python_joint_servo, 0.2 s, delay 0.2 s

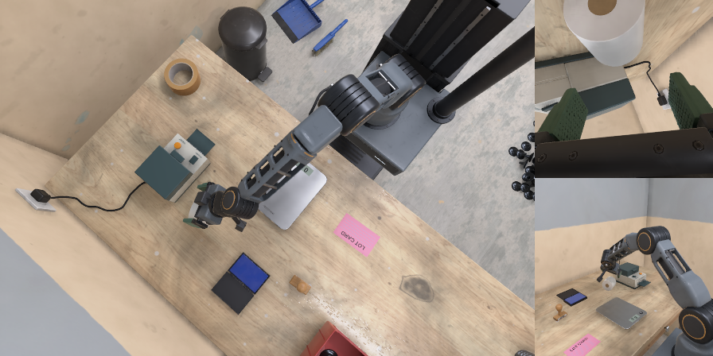R joints 11 42 81 124 -34 -77, 666 -204 999, 42 -55 -72, 90 37 24, 94. Torso joints 520. Camera 605 3 1967, -13 -11 -99, -65 76 0
arm.servo_j([0.190, 0.737, 1.422, 2.171, -0.591, -1.337])
arm.gripper.move(0.094)
torso.move(0.520)

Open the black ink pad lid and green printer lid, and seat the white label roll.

arm.servo_j([0.354, 0.517, 1.723, 1.863, -0.208, -0.883])
arm.gripper.move(0.047)
